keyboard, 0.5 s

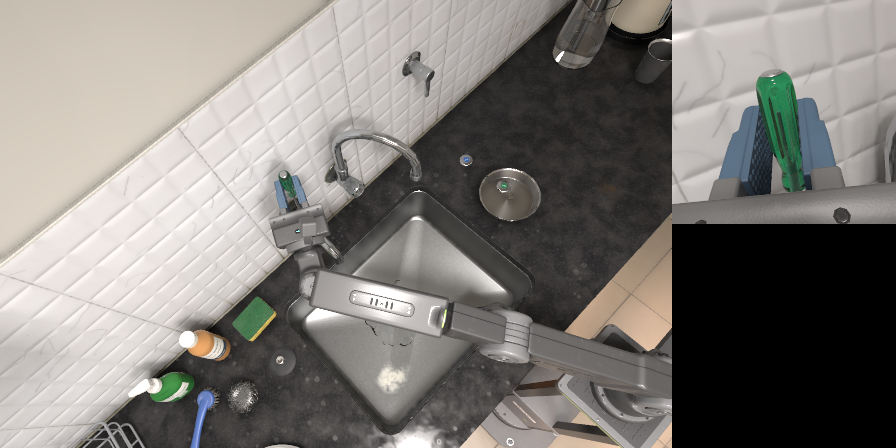R -179 660 359, -25 -30 92, 96 3 27, 21. Camera 1914, -13 91 39, 99 14 0

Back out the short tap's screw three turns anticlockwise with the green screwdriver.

> d1 f1 s2 e2 x21
